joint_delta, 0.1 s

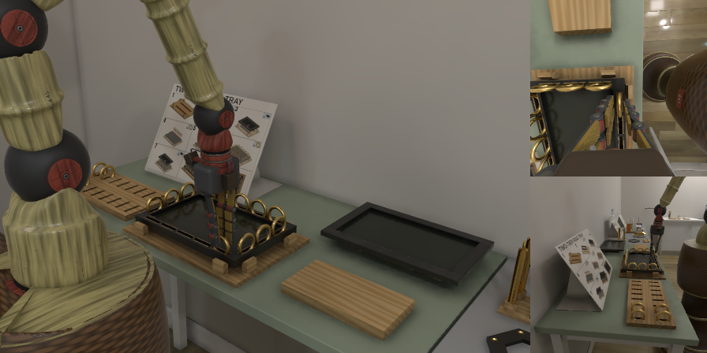R joints 2 -9 44 120 1 22 83, 388 -12 66, 5 0 -100, -100 -7 -5, 19. Torso joints 248. Base. Camera -325 -807 635, 68 63 -37, 69 -73 2

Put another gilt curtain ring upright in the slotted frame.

R498483486509501520499500
